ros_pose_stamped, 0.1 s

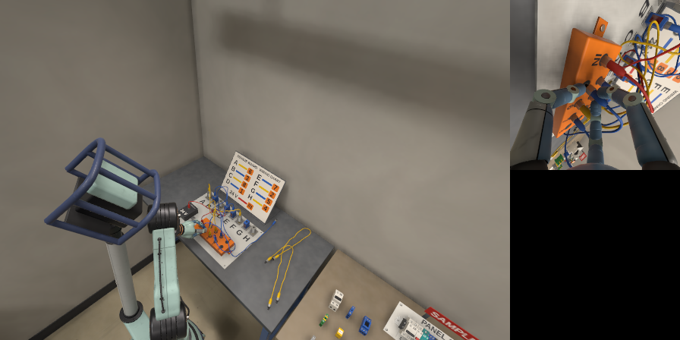R 367 335 62, 79 -11 -61, 59 -13 79, 20, tips 0 -25 147, 11 6 146, -14 10 147. Base. Camera -86 -373 1191, 60 48 -64, 67 -74 7
pose: {position: {x: 0.3670, y: 0.3346, z: 0.0615}, orientation: {x: 0.689, y: 0.573, z: 0.300, w: 0.327}}
gripper: {position: 0.0201}
thumb: {thumb_x: 0.0000, thumb_y: -0.0247, thumb_z: 0.1466}
index: {index_x: 0.0111, index_y: 0.0063, index_z: 0.1461}
middle: {middle_x: -0.0137, middle_y: 0.0096, middle_z: 0.1468}
base: {forward: 0.0000, left: 0.0000, turn_left: 0.000}

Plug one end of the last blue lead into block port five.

pose: {position: {x: 0.3663, y: 0.3347, z: 0.0597}, orientation: {x: 0.704, y: 0.585, z: 0.273, w: 0.297}}
gripper: {position: 0.0052}
index: {index_x: 0.0033, index_y: 0.0048, index_z: 0.1426}
middle: {middle_x: -0.0058, middle_y: 0.0063, middle_z: 0.1435}
base: {forward: 0.0001, left: 0.0000, turn_left: 0.000}
